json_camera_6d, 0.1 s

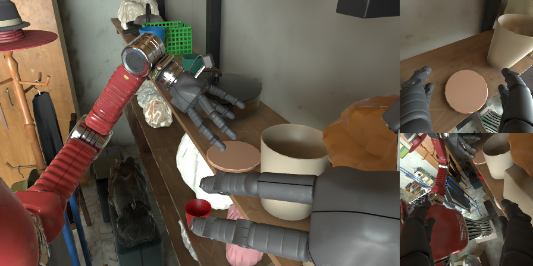R 73 87 289, -35 24 90, 90 34 26, 126, tips 18 -74 147, 18 74 147, -18 74 147, -18 -74 147. L 68 -21 686, 79 60 12, -23 47 -85, 126, tips 18 74 147, 18 -74 147, -18 -74 147, -18 74 147. Camera 1961, 0 -87 -49
{"right": {"position": [0.073, 0.087, 0.289], "rotation": [0.243, -0.908, 0.341, 0.903, 0.340, 0.262], "gripper": 0.126, "thumb": [0.018, -0.074, 0.147], "index": [0.018, 0.074, 0.147], "middle": [-0.018, 0.074, 0.147], "ring": [-0.018, -0.074, 0.147]}, "left": {"position": [0.068, -0.021, 0.686], "rotation": [0.574, -0.642, -0.508, -0.227, 0.471, -0.852], "gripper": 0.126, "thumb": [0.018, 0.074, 0.147], "index": [0.018, -0.074, 0.147], "middle": [-0.018, -0.074, 0.147], "ring": [-0.018, 0.074, 0.147]}}

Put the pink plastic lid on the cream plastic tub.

{"right": {"position": [0.074, 0.087, 0.289], "rotation": [0.243, -0.908, 0.341, 0.903, 0.340, 0.262], "gripper": 0.126, "thumb": [0.018, -0.074, 0.147], "index": [0.018, 0.074, 0.147], "middle": [-0.018, 0.074, 0.147], "ring": [-0.018, -0.074, 0.147]}, "left": {"position": [0.076, -0.005, 0.692], "rotation": [0.575, -0.642, -0.507, -0.227, 0.471, -0.853], "gripper": 0.126, "thumb": [0.018, 0.074, 0.147], "index": [0.018, -0.074, 0.147], "middle": [-0.018, -0.074, 0.147], "ring": [-0.018, 0.074, 0.147]}}
